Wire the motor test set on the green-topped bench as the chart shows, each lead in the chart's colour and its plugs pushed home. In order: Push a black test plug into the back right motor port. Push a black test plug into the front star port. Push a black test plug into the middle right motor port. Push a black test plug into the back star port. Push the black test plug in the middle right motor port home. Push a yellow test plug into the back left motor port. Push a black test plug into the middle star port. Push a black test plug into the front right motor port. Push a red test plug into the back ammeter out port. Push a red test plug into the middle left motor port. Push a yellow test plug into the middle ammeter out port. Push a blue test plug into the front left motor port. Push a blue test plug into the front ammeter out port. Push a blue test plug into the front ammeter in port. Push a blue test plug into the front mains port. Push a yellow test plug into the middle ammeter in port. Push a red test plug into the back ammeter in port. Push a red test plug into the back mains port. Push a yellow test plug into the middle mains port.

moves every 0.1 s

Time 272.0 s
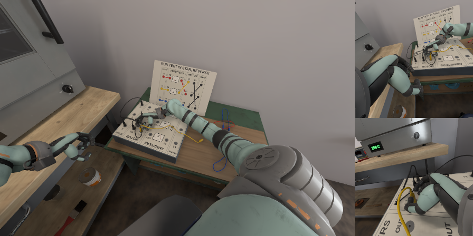C548 R466627340459553426412499548011t514523590i514557592m505536563e561608315 L441599295547588508518500402011t514478590i514443592m506464562e393595210 E464541

R519468509505495498500
R528464501509491496500
R539475489511489495500
R548487480513487495500
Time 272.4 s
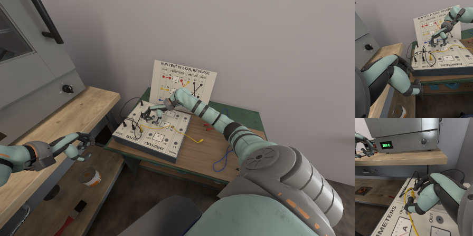C548 R481616339472566430407499536011t514522590i515557592m505536563e572599320 L441599295547588508518500402011t514478590i514443592m506464562e393595210 E464541

R552494476513486495500
R553496475513486496500
R553497475513487496500
R553498474513487497500e540485480
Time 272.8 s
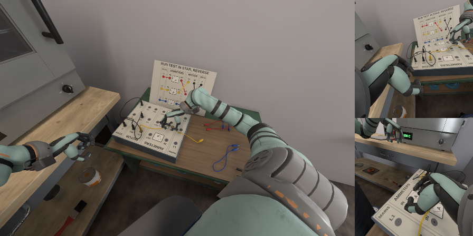C548 R505616329489581442402499517011t514522590i515557592m505536563e592592314 L441599295547588508518500402011t514478590i514443592m506464562e393596210 E464541

R553498474513486498500e539486475
R553498474513486498500e538484472
R553498474513486498500e537484467
R553498474513486499500e534486461
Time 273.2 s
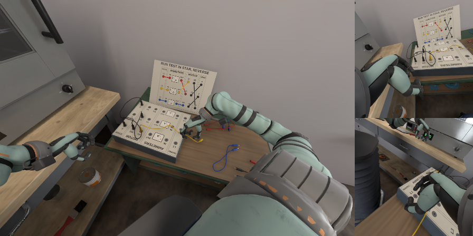C548 R526615320499590457400499500011t514522590i515557592m505536563e610585300 L441599295547588508518500402011t514478590i514443592m506464562e392595210 E464541

R554498473513486500500e531489454
R554499473513487500500e527492448
R554499474513487501500e522495443
R554498474513486502500e516496440
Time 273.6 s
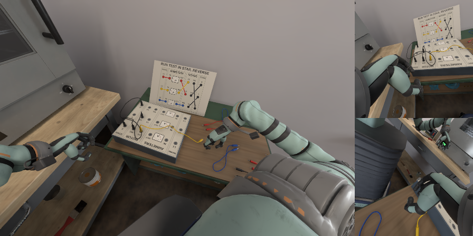C548 R553616309503598481402499478011t514522590i515557592m505536563e622583276 L441599295547588508518500402011t514478590i514443592m506464562e392596210 E464541

R554499474513486502500e511495437
R554500474513487502500e504495436
R554504474512487503500e497497438
R551511475512487504500e490501444
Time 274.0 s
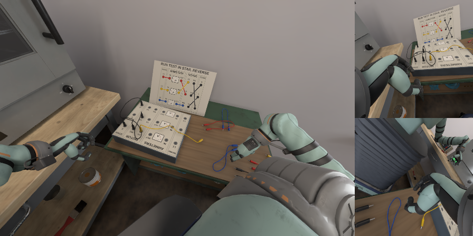C548 R576617299498600502409499459011t514522590i515557592m505536563e623582247 L440599295547588508518500402011t514478590i514443592m506464562e392596211 E464541

R541525480511488504500e483513456
R531537485509490503500e477525470
R523539488506492502500e477527479
R518533490505494502500
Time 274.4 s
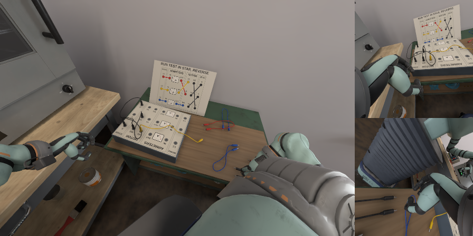C548 R589633293491599514415499447011t514522590i515557592m505536563e614591232 L440599295547588508518500402011t514478590i514443592m506464562e392596211 E464541

R513525492504495502500
R509517494503497501500
R505508496
hold
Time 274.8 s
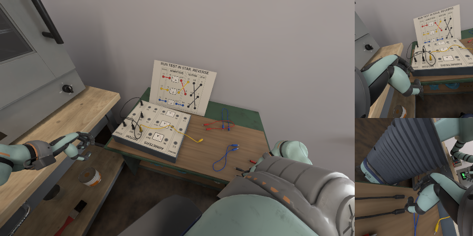C548 R592639292488598517417500444011t514522590i515557592m505536563e610596229 L440599295547588508518500402011t514478590i514443592m506464562e392596211 E464541

hold
R500500499500499500500t500499500
R501509499t499497500i499503500
R501519499500500499500
R500523499499500499500
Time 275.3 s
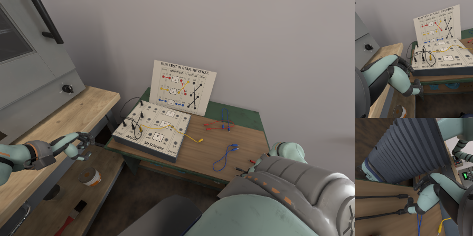C548 R593644292489598517418500443015t514520590i514559592m505536563e607598229 L440599295547588508518500402011t514478590i514443592m506464562e392596211 E464541

R499522499499500499500i500501500
R500518499e487515502
R500513499
R500506499
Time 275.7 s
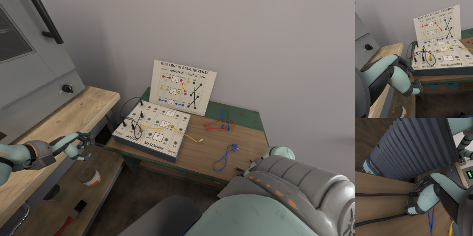C548 R592653292489598516418500443016t513520590i514560591m505536563e603604230 L441599295547588508518500402011t514478590i514443592m506464562e392596211 E464541

hold
hold
hold
Rt501505500i500496501
hold
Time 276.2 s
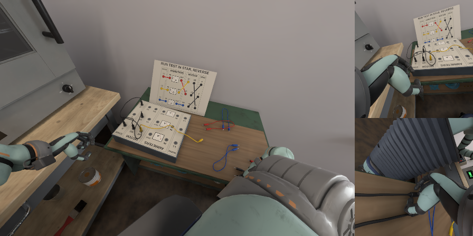C548 R593653292489598516418500443013t514522590i514559591m505536563e603604230 L441599295547588508518500402011t514478590i514443592m506464562e393596211 E464541

hold
Ri501495500
hold
Rt500501500
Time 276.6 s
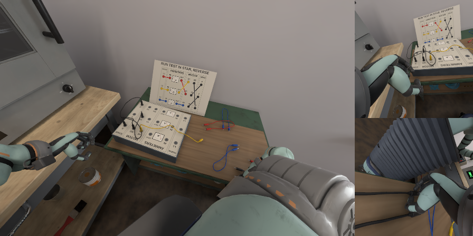C548 R593653292489598516418500443009t514525590i515556591m505536563e603604230 L441599295547588508518500402011t514478590i514443592m506464562e393596211 E464541

Rt500502500i500495500
hold
Rt500502500
Rt500502500i500496501
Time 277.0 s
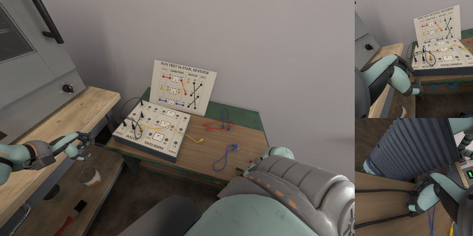C548 R593653292489598516418500443006t514526590i515554591m505536563e603604230 L441599295547588508518500402011t514478590i514443592m506464562e393596211 E464541

Rt500502500
Rt500501500i500496500
Rt500501499i500497499m500500499
Rt501505497i501494497m500500497
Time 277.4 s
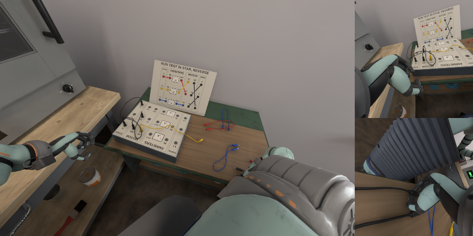C548 R593653292489598516418500443004t514527590i515553591m505536562e603604231 L441599295547588508518500402011t514478590i514443592m506464562e393596211 E464541

Rt501508496i502491496
Rm500500497
Rt501507498i501493498m500500497
Rt501506498
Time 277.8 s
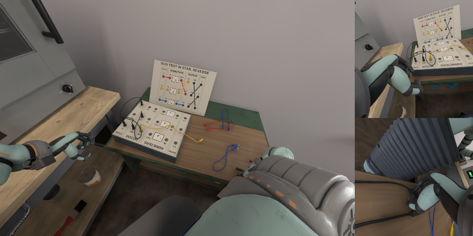C548 R593653292490598516418500443000t515530589i515550590m506536558e603604230 L441599295547588508518500402011t514478590i514443592m506464562e393595211 E464541

Rt501507497i501492497m500500497
hold
Rm500500497
R500494501
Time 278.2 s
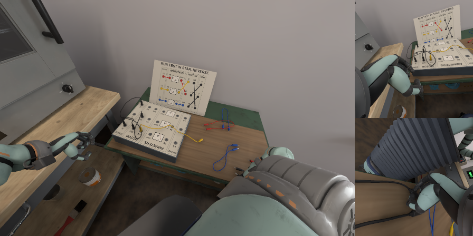C548 R593653292490598516418500443000t515530589i515550590m506536555e603604230 L441599295547588508518500402011t514478590i514443592m506464562e393596211 E464541

R499483503
R491479512t500504499i501494498m500501498
R480485526501501501500t500503499i501495498e507503522
R473491538501502501500t500504498e502513534
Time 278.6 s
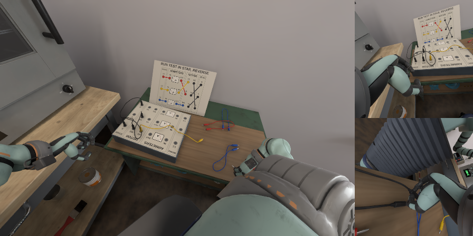C548 R586646301489598516417500444001t515530590i515550591m506537553e607603236 L440599295546588508518500402011t514478590i514443592m506464562e392596211 E464541

R470495543501502501500t500504498m500501499e499515541
R469498543501502501500t500503499i501496499e496516542
R471500540t500504498i501495498e492515540
R476504534501502500500t500505498i501494497e488514534
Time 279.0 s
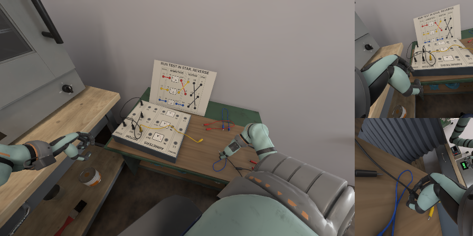C548 R575646317489598517416500446002t515530590i516550591m506538552e605609254 L441599295547588508518500402011t514478590i514443592m506464562e392596211 E464541

R481507526t500506497i501493496e485513525
R488510515t500507497e486512514
R495512505t501508496i502492496
R499510500t501507497i501493497
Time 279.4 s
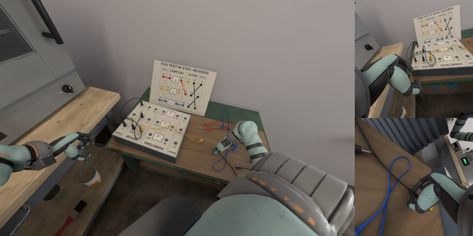C548 R569651325489598517415500447001t515530589i516549591m506538552e600614262 L441599295547588508518500402011t514478590i514443592m506464562e393596210 E464541

Rt500503499i500496498
Rt500502499i499497498
hold
hold
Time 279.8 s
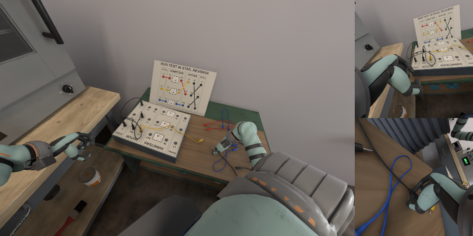C548 R569653325489598518415500447002t515529590i515550591m506538552e599615261 L441599295546588508518500402011t514478590i514443592m506464562e392596211 E464541

Rt500502499i500498499
Rt500501500i500499500
Rt500499500i500501500
Rt500498500i500502500
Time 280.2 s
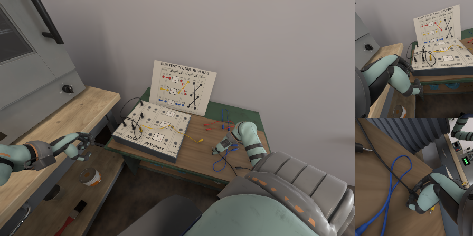C548 R569653325490598518415500447004t515528590i515551591m506538552e599615261 L441599295547588508518500402011t514478590i514443592m506464562e392596211 E464541

Rt500498500i500502500
Rt500497500i500503500
Rt500496500i500504500m500499503
Ri499504500m500498506
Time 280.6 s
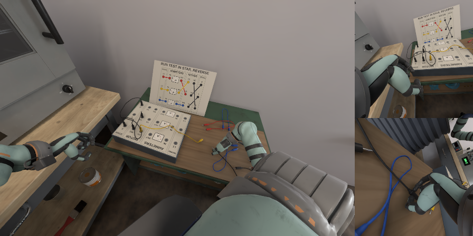C548 R569653325490598518415500447008t515525590i515554591m506538553e599615261 L441599295547588508518500402011t514478590i514443592m506464562e392596211 E464541

Rm500499507
Rm500500506
Rm500500504
Rm500500503
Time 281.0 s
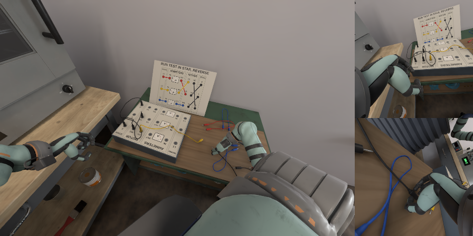C548 R569653325490598518415500447010t515523590i514556591m506536561e599615261 L441599295547588508518500402011t514478590i514443592m506464562e392596211 E464541

hold
hold
R500494499
R500484499501500501500
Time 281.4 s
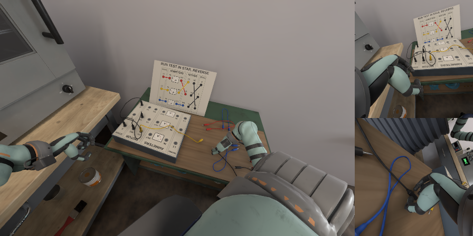C548 R569651325489598518415500447010t515523590i514556591m506536562e599614261 L441599295547588508518500402011t514478590i514443592m506464562e393596211 E464541

R501477498503499502500
R502475497508497505500
R503478496513495509500
R502486496516494512500e487510482
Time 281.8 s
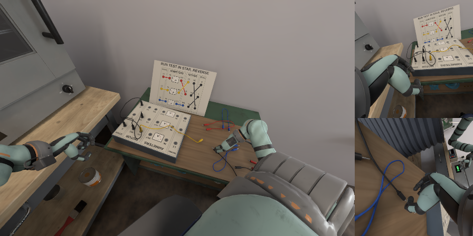C548 R570641325479593531418500442010t515523590i514557591m506536562e602612258 L441599295547588508518500402011t514478590i514443592m506464562e392596211 E464541

R502494497517493513500e480514483
R502496497517494512500e482512486
R502497497515494511500e485509488
R502497497512495510500
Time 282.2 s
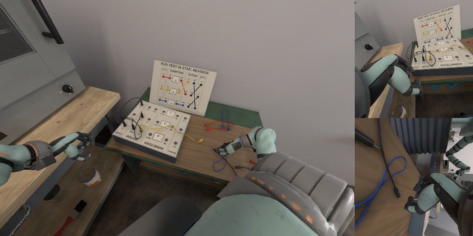C548 R570639324459577549424501435010t515523590i514557591m506536562e595617251 L441599295547588508518500402011t514478590i514443592m506464562e393596211 E464541

R502497498510496508500
R502499498507497506500
R501500498504498504500
R500500499502499502500
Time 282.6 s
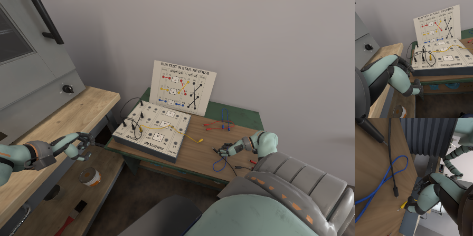C548 R570639324451568554427500432010t515523590i514557591m506536562e592618249 L440599295547588508518500402011t514478590i514443592m506464562e392596211 E464541

R500499499
hold
R500498499
R501498498
R503498496500501500500 L502499499500501500500 B501499503
R505499492500502500500 L504499500500502500500 B502497508
